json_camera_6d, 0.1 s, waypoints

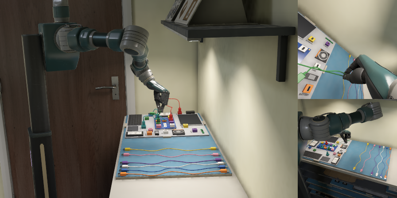R 56 50 1689, -3 100 -3, 97 2 -22, 0, tips 15 41 126, 17 51 125, 6 45 63, -10 43 56, -22 42 51. Camera 593, -3 -97 -23
{"arm": {"position": [0.056, 0.050, 1.689], "rotation": [0.222, 0.039, 0.974, 0.975, 0.023, -0.223], "gripper": 0.000, "thumb": [0.015, 0.041, 0.126], "index": [0.017, 0.051, 0.125], "middle": [0.006, 0.045, 0.063], "ring": [-0.010, 0.043, 0.056], "little": [-0.022, 0.042, 0.051]}}

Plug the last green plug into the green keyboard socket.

{"arm": {"position": [0.078, 0.075, 1.631], "rotation": [0.227, 0.035, 0.973, 0.974, 0.008, -0.227], "gripper": 0.000, "thumb": [0.016, 0.058, 0.120], "index": [0.020, 0.035, 0.119], "middle": [0.006, 0.045, 0.063], "ring": [-0.011, 0.043, 0.056], "little": [-0.021, 0.040, 0.052]}}
